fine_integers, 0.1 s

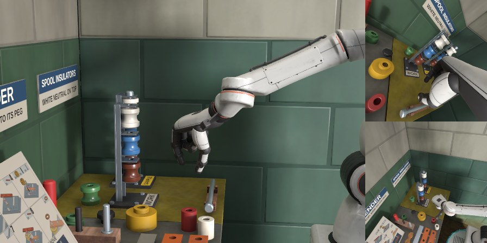R 534 -95 158, 6 -26 -96, 85 -49 19, 24, tips 21 35 177, 22 98 178, 9 62 105, -14 57 94, -30 55 84. Base. Camera 311 1323 570, 17 -97 -20, -99 -17 0
53447,-9545,15800,25008,14219,-1162,2355,2146,3482,17705,2172,9765,17815,899,6167,10546,-1418,5696,9380,-3033,5548,8437,0,0,0

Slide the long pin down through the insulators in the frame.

52013,-8747,14062,23833,15750,-2461,2326,2161,3483,17713,2145,9817,17820,885,6248,10470,-1419,5702,9416,-2999,5549,8440,-9,-7,0
